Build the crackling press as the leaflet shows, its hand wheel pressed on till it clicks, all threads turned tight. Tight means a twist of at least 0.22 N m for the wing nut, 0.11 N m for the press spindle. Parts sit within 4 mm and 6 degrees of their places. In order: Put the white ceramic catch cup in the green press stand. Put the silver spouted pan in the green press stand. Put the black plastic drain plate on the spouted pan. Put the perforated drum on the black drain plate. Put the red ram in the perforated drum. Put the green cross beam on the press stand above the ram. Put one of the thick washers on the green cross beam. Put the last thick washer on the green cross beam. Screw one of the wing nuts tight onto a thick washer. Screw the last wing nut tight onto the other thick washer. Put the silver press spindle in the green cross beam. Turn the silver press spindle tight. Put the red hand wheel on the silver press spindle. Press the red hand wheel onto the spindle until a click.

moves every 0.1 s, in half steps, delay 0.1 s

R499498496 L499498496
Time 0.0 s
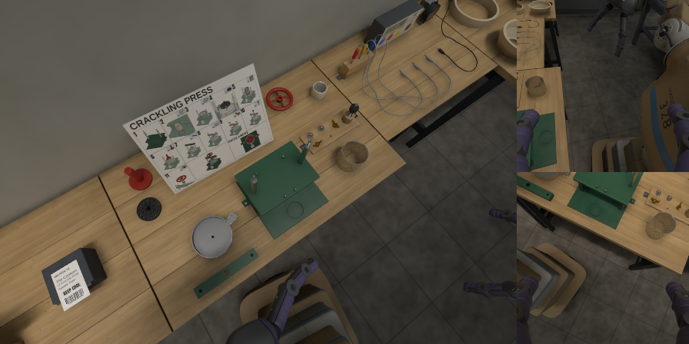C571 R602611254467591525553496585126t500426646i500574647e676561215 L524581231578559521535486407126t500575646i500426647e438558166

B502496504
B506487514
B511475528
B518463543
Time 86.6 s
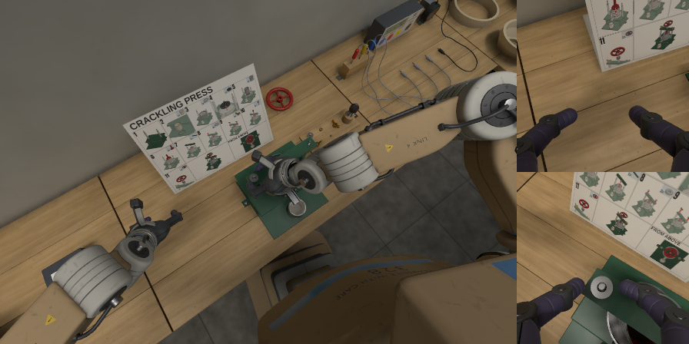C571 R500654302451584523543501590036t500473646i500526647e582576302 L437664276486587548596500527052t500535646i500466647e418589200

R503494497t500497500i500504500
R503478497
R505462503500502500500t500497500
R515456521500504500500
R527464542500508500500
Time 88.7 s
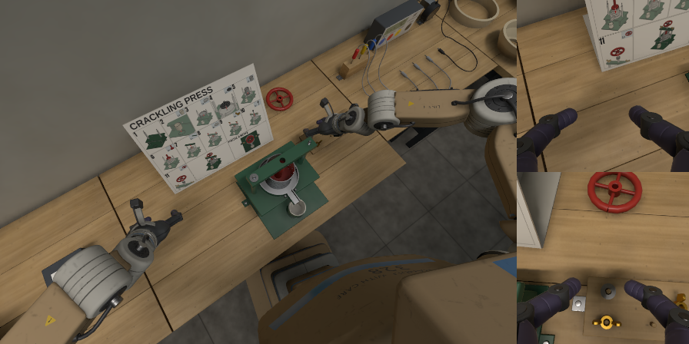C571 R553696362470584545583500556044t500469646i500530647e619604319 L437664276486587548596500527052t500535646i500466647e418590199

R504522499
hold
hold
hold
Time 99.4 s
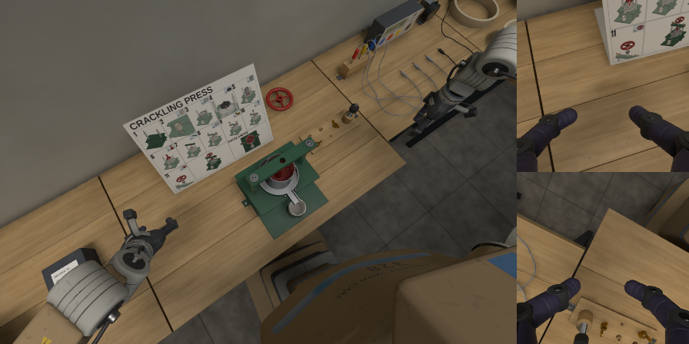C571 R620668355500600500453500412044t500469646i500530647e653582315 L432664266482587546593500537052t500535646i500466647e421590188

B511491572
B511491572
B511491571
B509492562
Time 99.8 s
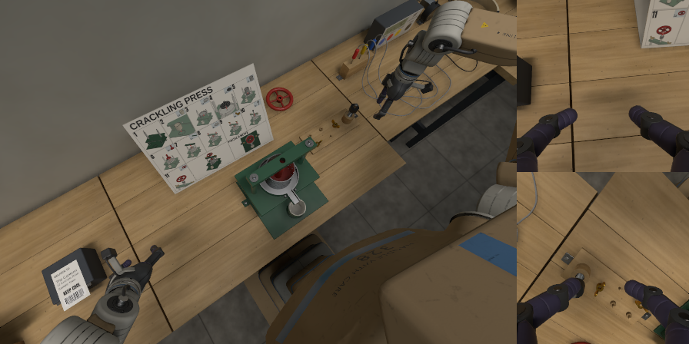C571 R592668370500600500472500404044t500469646i500530647e633582338 L426664245473587542583500555052t500535646i500466647e431590166

B507494548
B505496534
B503498518
hold
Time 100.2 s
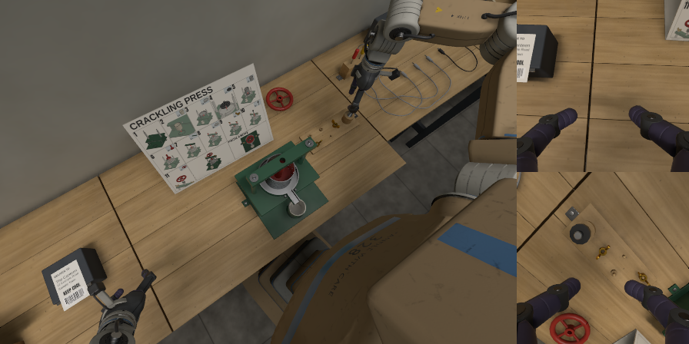C571 R577668376500600500482500402044t500469646i500530647e621582348 L425664234468587539577500564052t500535646i500466647e438590156

hold
hold
hold
R501514498
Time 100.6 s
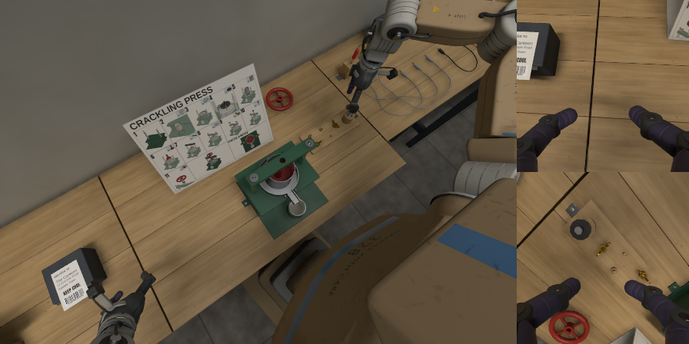C571 R577668376500600500482500402044t500469646i500530647e621582348 L425664234468587538577500564052t500535646i500466647e438590156

R503536497
R505566496
R506590498500502500500
R508600498e489562514
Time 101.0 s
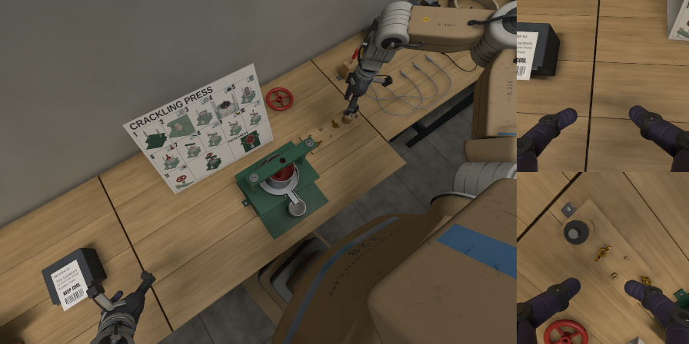C571 R578681375500600499482500402044t500469646i500530647e619588350 L425664234468587538577500564052t500535646i500466647e438590156

R508596498e495568512
R505574496e498558509
R503548497e495540504
R501522498e496522501
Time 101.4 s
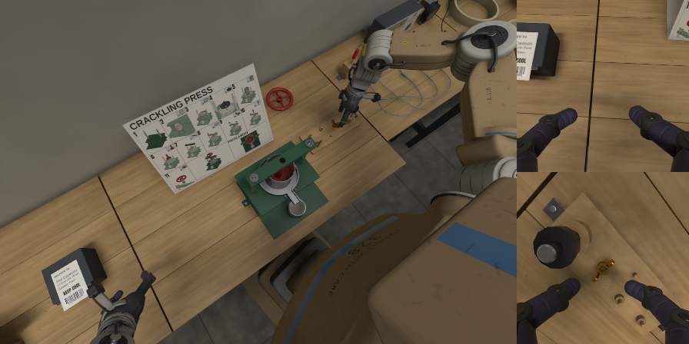C571 R579697375500600499481500402044t500469646i500530647e619599352 L425664234468587538577500563052t500535646i500466647e438590156

hold
hold
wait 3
R499496498
R497496497
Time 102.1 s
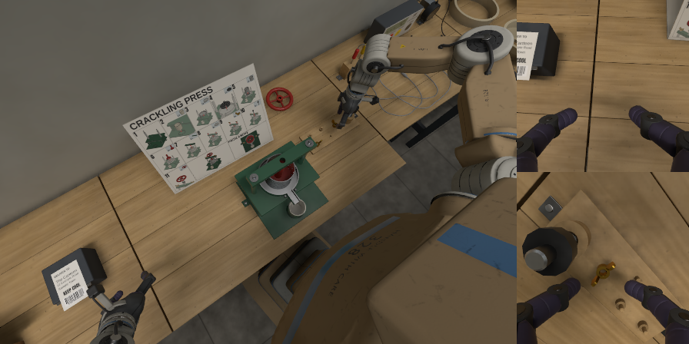C571 R578698375500600500481500402044t500469646i500530647e619600352 L425664234468587538577500564052t500535646i500466647e438590156

hold
hold
hold
R502510499t500505500i500494500
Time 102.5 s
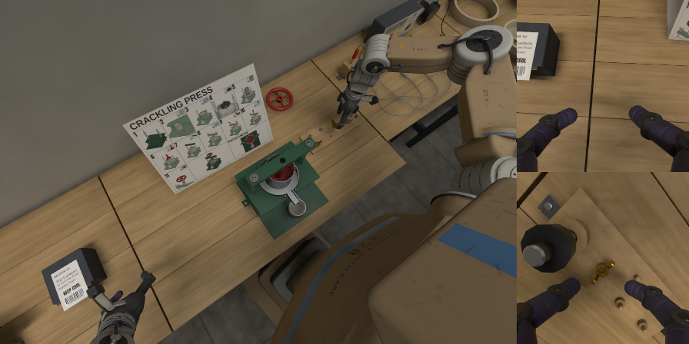C571 R578698375500600500481500402044t500469646i500530647e618600352 L425664234468587538577500564052t500535646i500466647e438590156

R502522499
R501532498t500505500
R501536498502502499500t500505500i500494500
R502530499t500505500i500494500
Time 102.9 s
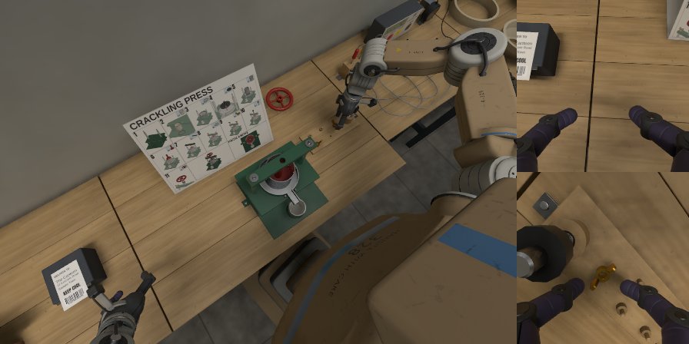C571 R578703375500600500481500402033t500474646i500524647e617604352 L425664234468587538577500564052t500535646i500466647e438590156

R502524499t500505500i500494500
R503512497t500505500i500494500
R501502498t500504500i500494500
Rt500505500i500494500
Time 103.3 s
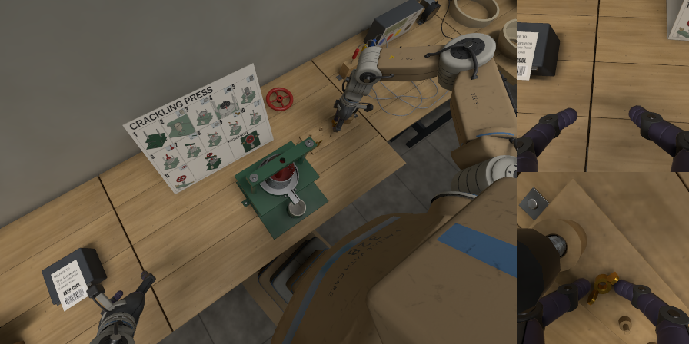C571 R578707375500600500480501402020t500481646i500517647e616605352 L425664234468587538577500564052t500535646i500466647e438590156

Rt500505500i500494500
Rt500501500i500498499
Rt500503499i500494497
Rt500503498i500493497
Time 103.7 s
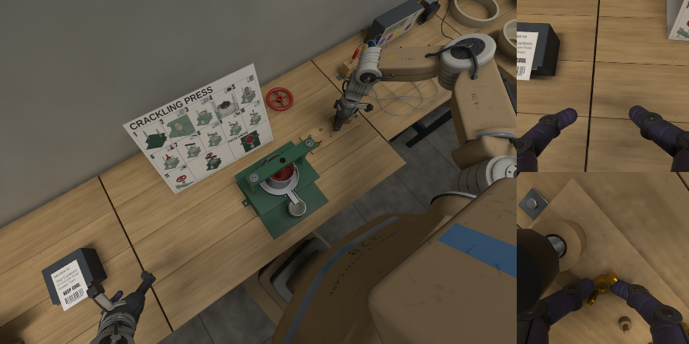C571 R578707375500600501480501402015t500483646i500515647e616605352 L425664234468587538577500564052t500535646i500466647e438590156

Rt500505498i500493497
R501496498i500493498
R501484498
R501472498
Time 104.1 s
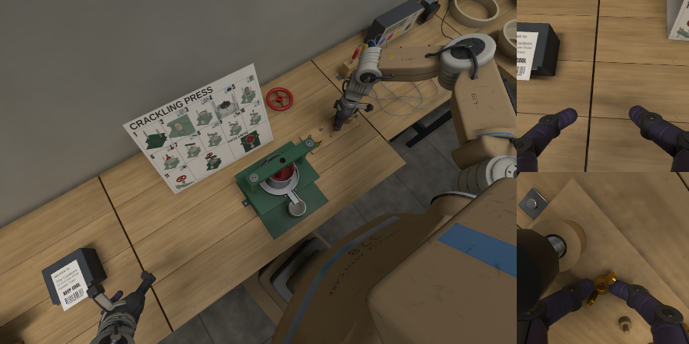C571 R578707375500600500480501402014t500483646i500514647e616605352 L425664234468587538577500564052t500535646i500466647e438590156

R499464498
R502464499
R502474499
hold
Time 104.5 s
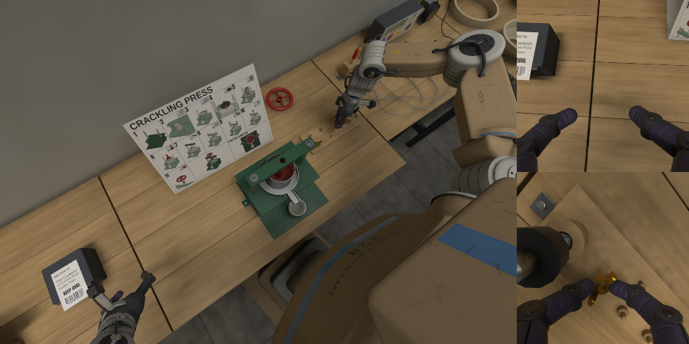C571 R578701375500600501480501402014t500483646i500514647e618602352 L425664234468587538577500564052t500535646i500466647e438590156

hold
hold
R491490490500488500500
R478480482500474500500
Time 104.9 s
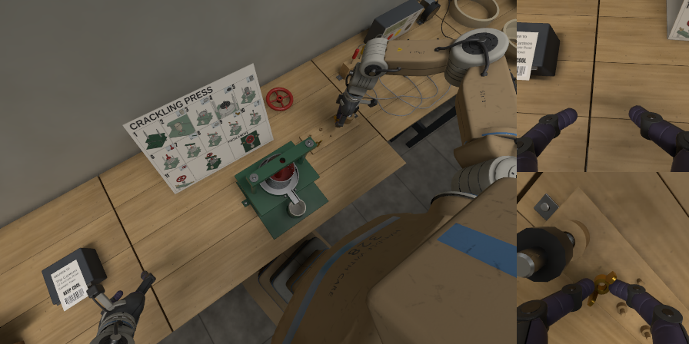C571 R578700375500600500481500402014t500483646i500514647e618602352 L425664234468587538577500564052t500535646i500466647e438590156

R458464471500454500500
R440450461500438500500e464466505
R422436450498418501500e449456503
R414430444498408501500e435454499
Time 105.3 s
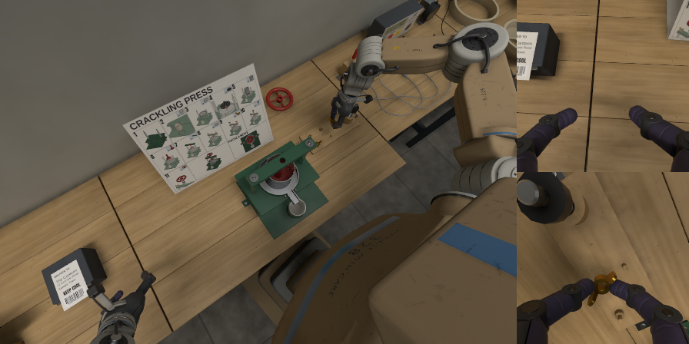C571 R568693369500600501516501401014t500483646i500514647e612596352 L425664234468587538577500564052t500535646i500466647e438590156

R408426438500400500500e429448494
R408426438500400500500
R408424438500400500500
R409426440498400501500
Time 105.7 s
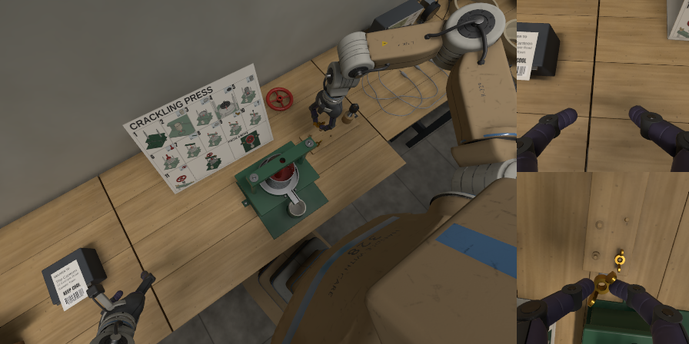C571 R547676355500600500582500442014t500483646i500514647e597585350 L425664234468587538577500564052t500535646i500466647e438590156

R411428439498400501500
R412428436500402500500
R415428432501404502500
R418428422498404501500e424446441
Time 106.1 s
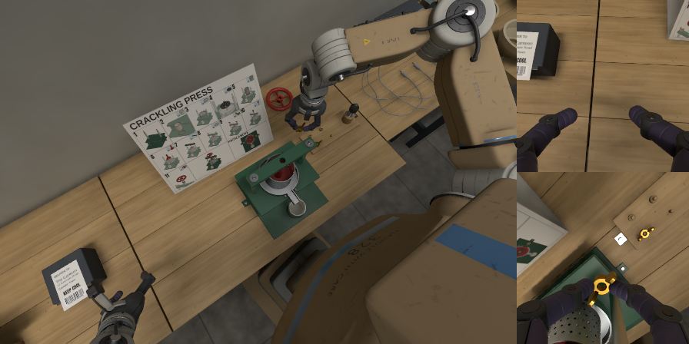C571 R530664344500600500600500501014t500483646i500514647e580575342 L425664234468587538577500564052t500535646i500466647e438590156

R424432414498406501500e426448432
R423434404498406501500e430450425
R430442400499410502500
R436446398501412502500
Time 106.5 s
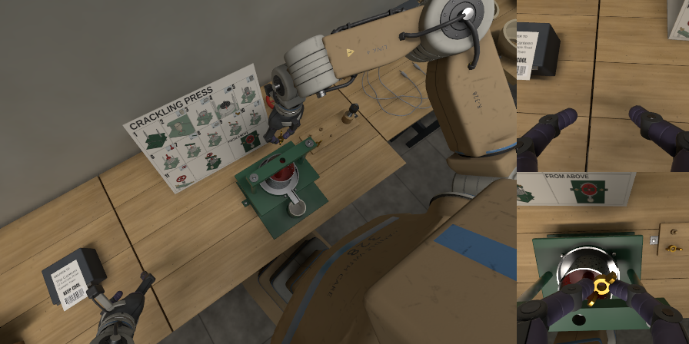C571 R514650326500600499578500562014t500483646i500514647e566564327 L425664234468587539577500564052t500535646i500466647e438590156

R441448401500416500500
R449452413498426501500
R461470432498442501500
R476494453499460502500
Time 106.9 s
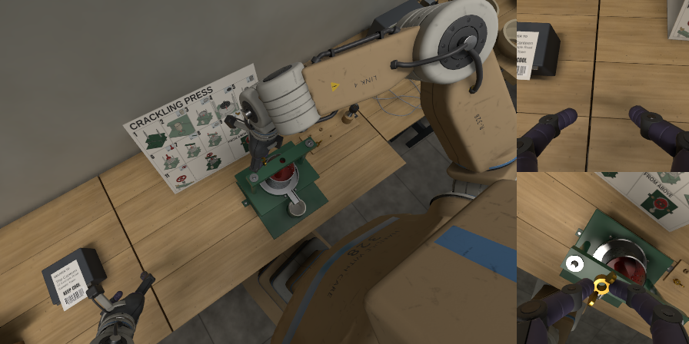C571 R502640306500600499532500595014t500483646i500514647e557559311 L425664234468587539577500564052t500535646i500466647e438590157

R489518476499478502500
R497528490
R504520499
R504506499
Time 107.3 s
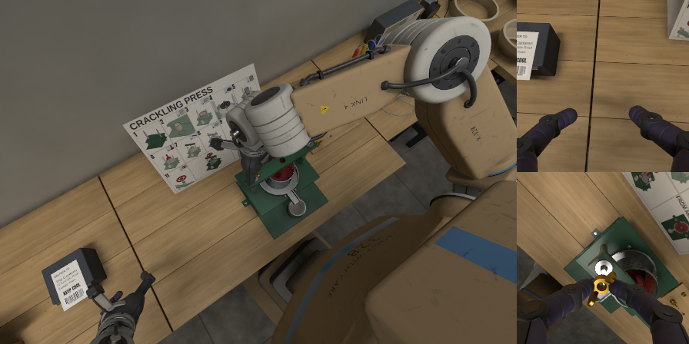C571 R499644302500600499518501598014t500483646i500514647e554561310 L425664234468587538577500563052t500535646i500466647e438590157

R504498499500500500500
R504498499
hold
hold
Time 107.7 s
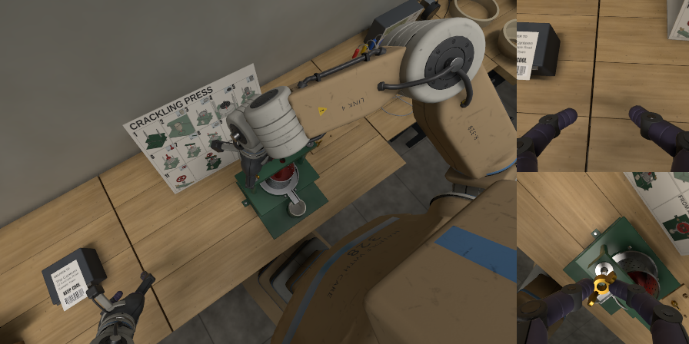C571 R499644302500600499518501598014t500483646i500514647e554561310 L425664234468587539577500564052t500535646i500466647e438590157

hold
R506498500
R507498502
hold
R504498501
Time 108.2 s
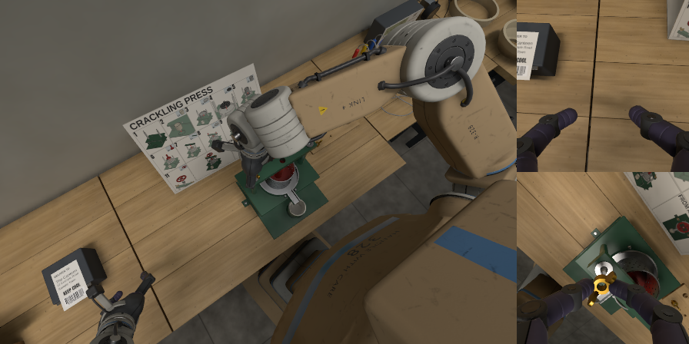C571 R499645302500600499519501598014t500483646i500514647e555561310 L425664234468587539577500564052t500535646i500466647e438590157

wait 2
R504506499
R504516501
R502522501
R502520501
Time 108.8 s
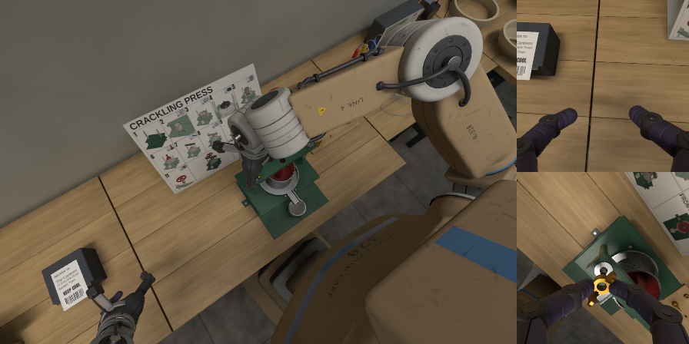C571 R499647302500600499519501598014t500483646i500514647e554562311 L425664234468587539577500564052t500535646i500466647e438590157

R504518499
R504514501
R504510501
R504510501
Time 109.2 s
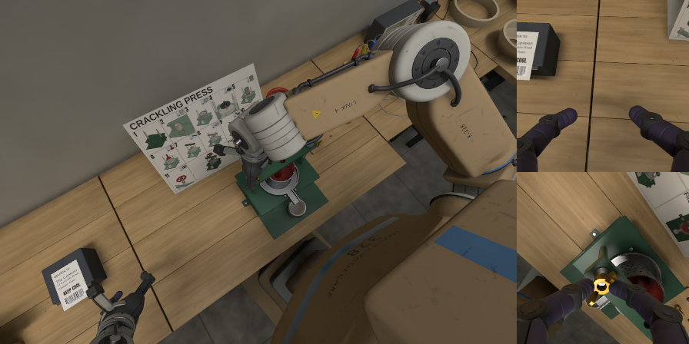C571 R499651302500600499519501598014t500483646i500514647e553564312 L425664234468587539577500564052t500535646i500466647e438590157

hold
R504500499500502500500
R504500499500512500500
R504500499500528500500
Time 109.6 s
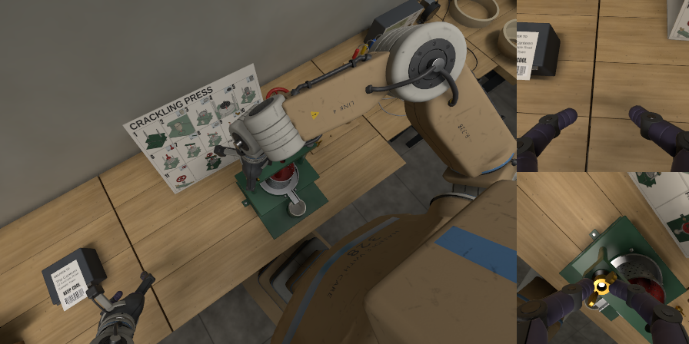C571 R499652302500600499520501598013t500484646i500513647e553565312 L425664234468587539577500564052t500535646i500466647e438590157

R504500499500564500500
R506500498500598500500
R506500498500614500500
R505498496500620500500e495512504
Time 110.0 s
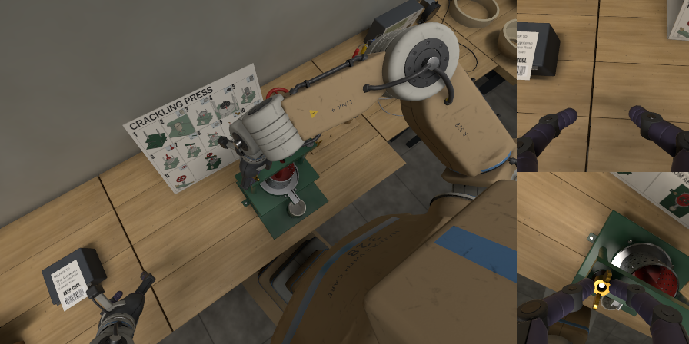C571 R499652302499600499565501576013t500484646i500513647e552568315 L425664234468587539577500564052t500535646i500466647e438590157

R503498497500620500500e496500495
R503498497501618502500
R503498497501610502500e494502493
R504500499500590500500
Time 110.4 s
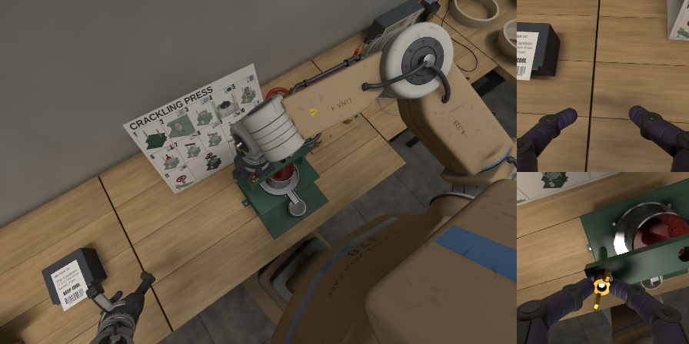C571 R499652302498600500600502496013t500484646i500513647e552568315 L425664234468587539577500564052t500535646i500466647e438590157

R504498499500556500500
R504498499500522500500
hold
hold
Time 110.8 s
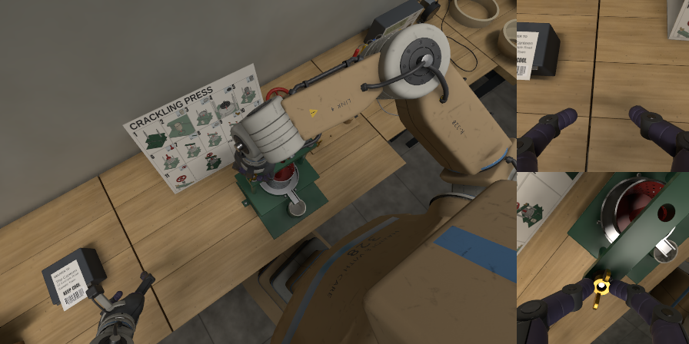C571 R499652301499600501596501471013t500484646i500513647e552569315 L425664234468587539577500564052t500535646i500466647e438590157

R509494503499500498500t500503499i500496499
R515490508t500501500i500499500e507484496
R523490514499500498500t500499500i500502500e516480504
R532492517t500499499i500504500e520484513
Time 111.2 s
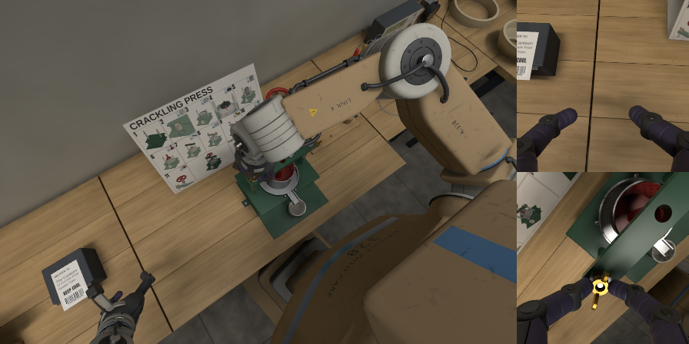C571 R501651303500600500596500471016t500480647i500512647e554566315 L424664234468587539577500564052t500535646i500466647e438590157

R539496511t500498499i500507500
R543498504t500490499i500514500
R540498488500498500500t500489499
R536498475t500492499
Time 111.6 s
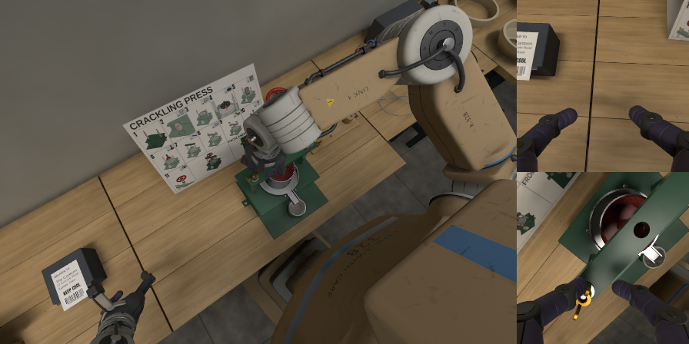C571 R507651304500600500596500471034t500471646i500522647e559565320 L425664234468587539577500563052t500535646i500466647e438590157

R520500461t500497499
R499500454t500501499
R476500453t500502500
R459500468t500500501
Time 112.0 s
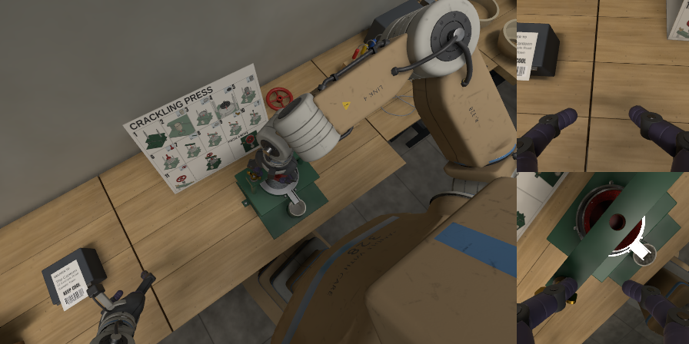C571 R510651298500600501595501470042t500468645i500528647e557565318 L425664235468587538577500563052t500535646i500466647e438590156

R455500497
R461500522
R481498541500498500500
R502498548t500497501
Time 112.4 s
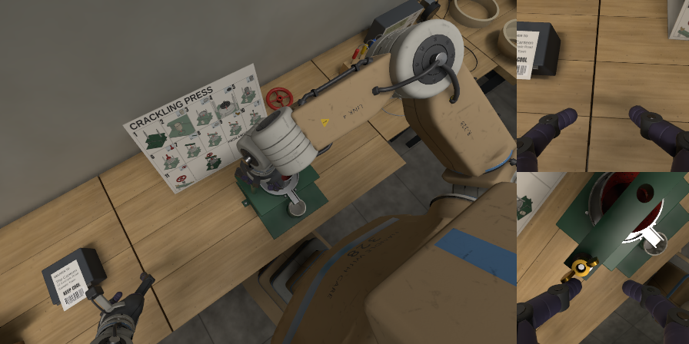C571 R501651299501600500596499472041t500470645i500528647e553566314 L424664234468587539577500564052t500535646i500466647e438590157

R524498539501498502500
R539498526
R547498505
R545498484t500502500
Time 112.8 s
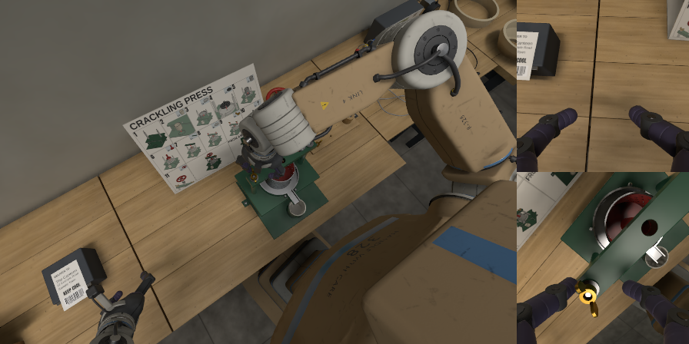C571 R506651305500600500596500473045t500466647i500528647e558565320 L425664234468587539577500563052t500535646i500466647e438590157

R531498466t500504500
R512498455499498498500t500506499
R488498453t500506499
R468498457
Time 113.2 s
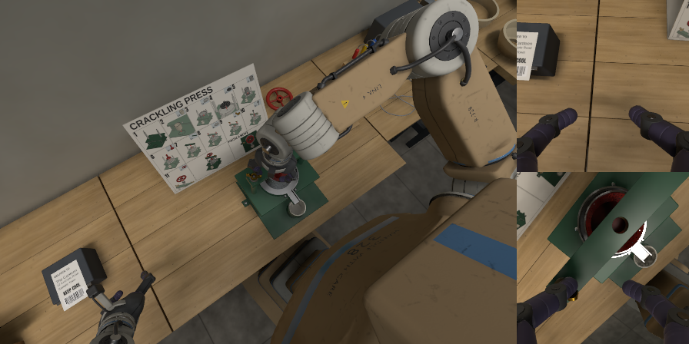C571 R510651299500600501596500473041t500469646i500528647e557565319 L425664235468587538577500563052t500535646i500466647e438590156

R459500483t500501500
R459500508
R470500532499498502500t500497501
R488498545501498502500t500495501
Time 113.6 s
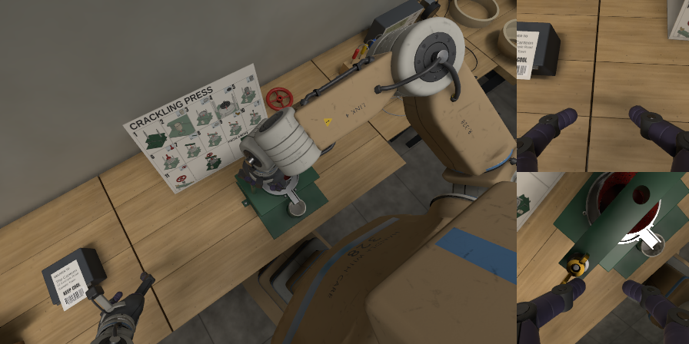C571 R502651297501600500596499474037t500474645i500528647e553566314 L425664234468587539577500564052t500535646i500466647e438590157

R511498545501498502500t500495501
R529498535t500495501
R544498516
R547498496500500500500
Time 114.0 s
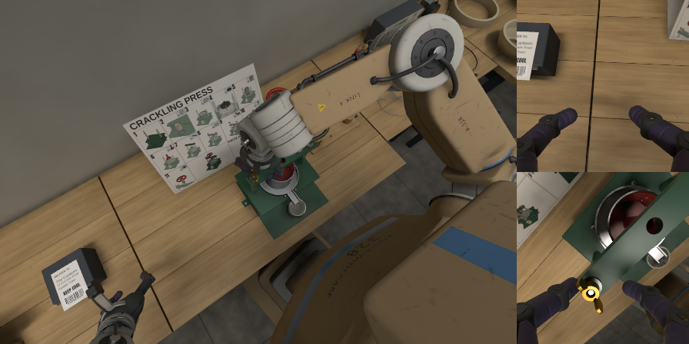C571 R504652305500600500597500475044t500467647i500528647e557566319 L425664234468587539577500563052t500535646i500466647e438590157

R541498475t500502499e515490508
R526498461499498498500t500504499
R503498453t500506499
R479498452t500505499
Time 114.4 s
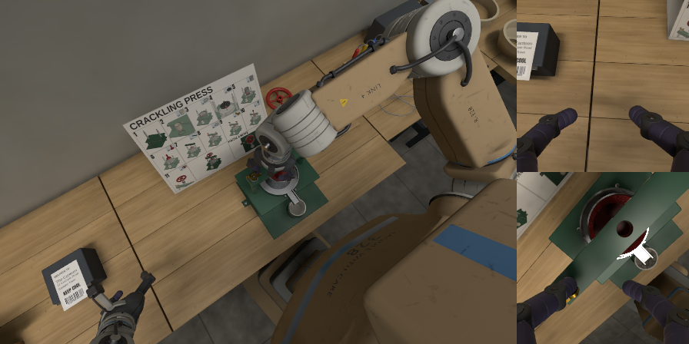C571 R511652301500600501597500475043t500468646i500528647e559564319 L425664235468587538577500563052t500535646i500466647e438590156

R462498472t500502500
R456500492
R464500519
R476500538501498502500t500496501
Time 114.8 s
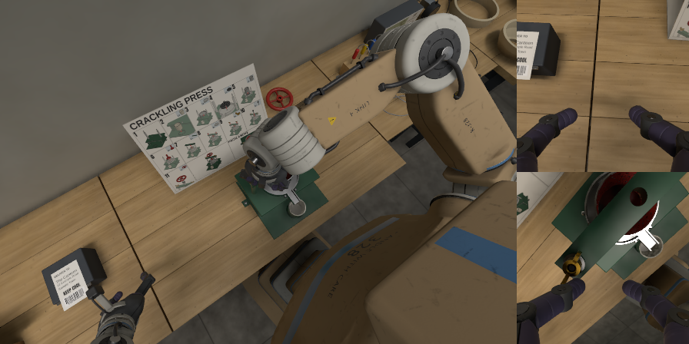C571 R503652296501600500597499476037t500474645i500528647e553566313 L425664234468587539577500564052t500535646i500466647e438590157

R499498546501498502500t500495501
R521498542t500495501
R540498528
R548498508t500499500
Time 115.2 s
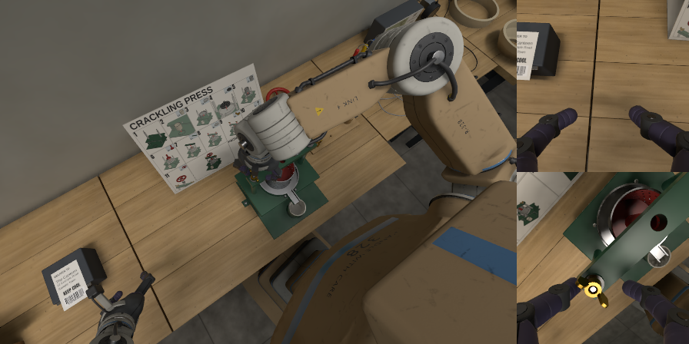C571 R503652304500600500597500477043t500468647i500528647e557566318 L425664234468587539577500563052t500535646i500466647e438590157

R544498487
R535498469t500503499
R514498456500498500500t500504499
R494498452t500505499
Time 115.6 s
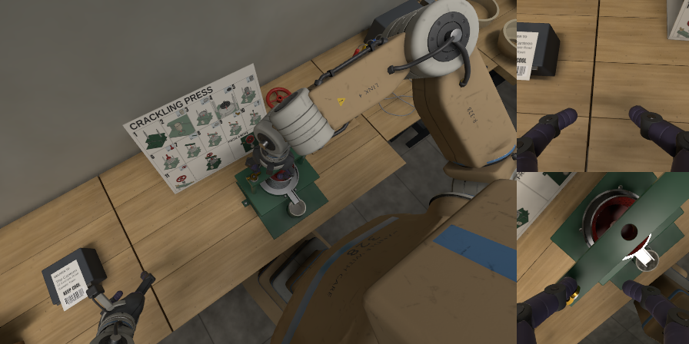C571 R511652302500600501597501476045t500466646i500528647e559564321 L425664234468587538577500563052t500535646i500466647e438590156

R470498457t500503500
R460498477
R461500501
R469500522t500497501
